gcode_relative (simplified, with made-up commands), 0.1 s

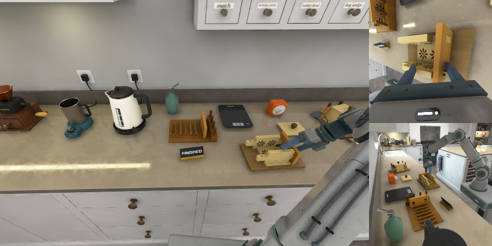R 490 -261 86, 13 54 -83, 25 -83 -50, 77. Base. Camera 7 157 623, 75 6 -65, 7 -100 0

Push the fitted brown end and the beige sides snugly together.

G91 G1 X0.0 Y-0.2 Z-0.2 A1.4 B0.1 C0.2 S72.8
